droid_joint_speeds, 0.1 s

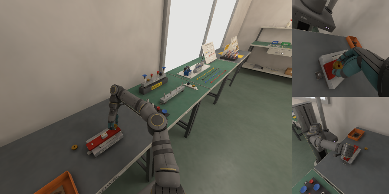R joints 36 75 88 54 -40 109 -104, 507 16 80, 0 0 -100, -65 76 0, 22, tips 13 20 105, 18 55 106, 3 55 105. Torso joints 496. Base. Camera 14 111 626, 69 -44 -58, -54 -84 0

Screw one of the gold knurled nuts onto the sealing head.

[0.00, 0.00, 0.00, 0.00, 0.00, 0.00, 0.00, 0.90, 0.000, 0.000, 0.000, 0.000, 0.000, 0.000, 0.000, 0.000, 0.000, 0.000, 0.000, 0.000, 0.00]
